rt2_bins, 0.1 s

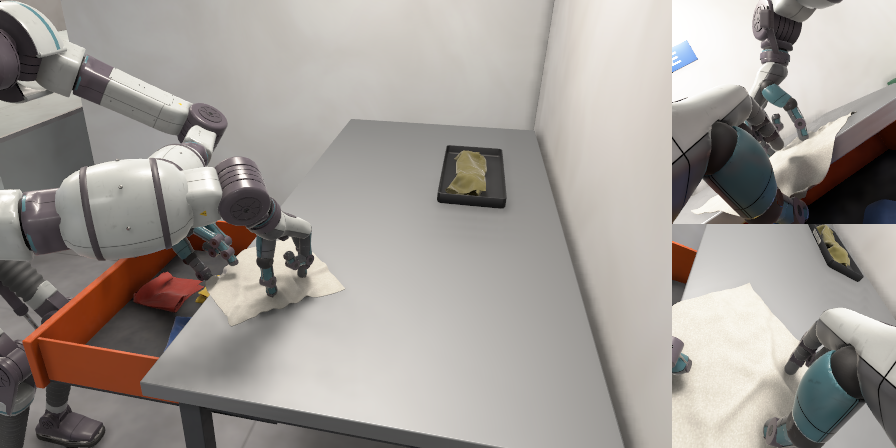R 880 -138 880, 0 -1 -100, 42 91 -1, 39, tips 21 18 153, 21 101 154, 8 54 91. L 729 -112 866, 71 -21 -67, -64 19 -74, 45, tips 22 -12 154, 22 -101 155, 9 -54 93. Base. Camera 1188 -982 1435, -22 87 -44, 97 24 0

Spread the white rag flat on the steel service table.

0 128 128 128 128 128 128 174 128 128 128 128 128 128 128 128 128 127 129 129 128 128 128 172 128 129 128 128 129 128 128 128 128 128 128 128
